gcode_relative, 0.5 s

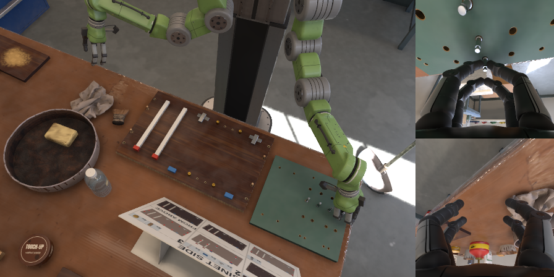R 216 -594 95, 24 -24 -94, 68 73 -1, 72, tips 18 -44 146, 18 44 146, -18 44 146, -18 -44 146. L 557 498 46, 15 37 -91, -93 37 0, 3, tips 18 10 147, 18 -9 147, -18 -7 146, -18 6 146. Base. Camera 983 112 1064, -48 -12 -87, -30 95 3

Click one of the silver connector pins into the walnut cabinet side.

T1 G91 G1 X0.0 Y0.0 Z0.0 A0.0 B0.0 C0.0 S72.7
T2 G91 G1 X0.0 Y-6.0 Z34.1 A0.0 B0.0 C0.0 S0.0
T2 M100 (thumb) 0.0 -4.5 -2.8
T2 M100 (index) 0.0 6.4 -4.1
T2 M100 (middle) 0.0 6.4 -3.8
T2 M100 (ring) 0.0 -6.3 -3.6
